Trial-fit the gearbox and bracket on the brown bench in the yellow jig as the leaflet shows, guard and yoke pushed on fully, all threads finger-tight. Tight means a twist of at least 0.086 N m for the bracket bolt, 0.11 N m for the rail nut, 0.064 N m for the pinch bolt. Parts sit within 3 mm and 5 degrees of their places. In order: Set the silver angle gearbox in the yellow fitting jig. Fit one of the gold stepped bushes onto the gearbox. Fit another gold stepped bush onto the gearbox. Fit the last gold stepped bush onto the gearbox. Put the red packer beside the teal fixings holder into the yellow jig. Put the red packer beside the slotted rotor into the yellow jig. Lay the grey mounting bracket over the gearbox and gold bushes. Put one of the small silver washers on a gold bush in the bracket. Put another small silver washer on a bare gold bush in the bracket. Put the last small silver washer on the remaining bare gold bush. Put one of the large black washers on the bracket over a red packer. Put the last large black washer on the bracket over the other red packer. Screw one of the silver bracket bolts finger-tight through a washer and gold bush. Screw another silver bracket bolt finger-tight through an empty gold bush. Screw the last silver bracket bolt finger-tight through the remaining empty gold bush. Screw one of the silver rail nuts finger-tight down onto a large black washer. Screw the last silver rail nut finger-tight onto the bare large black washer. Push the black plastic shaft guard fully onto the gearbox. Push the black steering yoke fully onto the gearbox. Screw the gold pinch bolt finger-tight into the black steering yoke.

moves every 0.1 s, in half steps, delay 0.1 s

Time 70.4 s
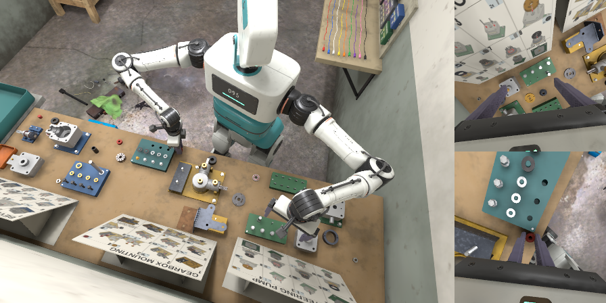C562 R451773394500600500500500600025e400692448 L558724295500600500418500558128e621680327

R500444500e497466502
R500422500
R500406500
R500398500502500499500
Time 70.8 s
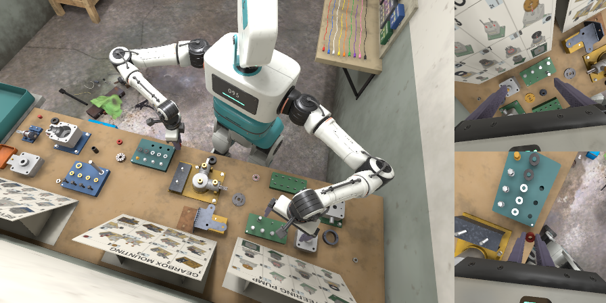C562 R451759393500600499500501600025e400686448 L558724295500600500418500558128e621680327

R501396497
R501400490
R502420470
R504446446
